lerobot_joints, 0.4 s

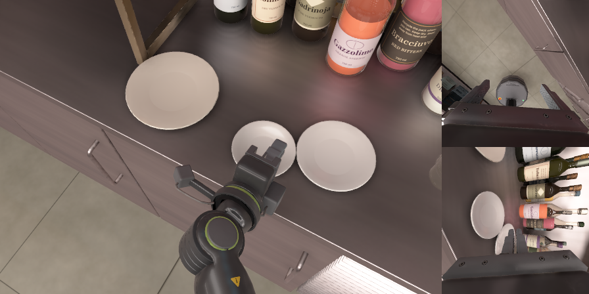R joints -8 30 96 -33 -50 -16, 478 -559 89, 64 -68 -37, 26 -27 93, 5. L joints 58 -14 58 -1 -113 23, 625 -2 213, 0 0 -100, 0 -100 0, 110. Torso joints 900. Camera 245 -419 628, 44 -9 -89, -27 -96 -3
{"right_j1.pos": -7.8, "right_j2.pos": 30.4, "right_j3.pos": 96.1, "right_j4.pos": -33.2, "right_j5.pos": -50.4, "right_j6.pos": -16.3, "right_grip.pos": 4, "left_j1.pos": 58.5, "left_j2.pos": -13.8, "left_j3.pos": 57.7, "left_j4.pos": -1.3, "left_j5.pos": -113.4, "left_j6.pos": 23.3, "left_grip.pos": 100, "t1.pos": 899.6}

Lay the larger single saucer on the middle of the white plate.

{"right_j1.pos": -17.8, "right_j2.pos": 34.4, "right_j3.pos": 97.2, "right_j4.pos": -39.9, "right_j5.pos": -45.4, "right_j6.pos": -2.9, "right_grip.pos": 31, "left_j1.pos": 58.6, "left_j2.pos": -13.8, "left_j3.pos": 57.5, "left_j4.pos": -1.2, "left_j5.pos": -113.2, "left_j6.pos": 23.3, "left_grip.pos": 100, "t1.pos": 899.6}
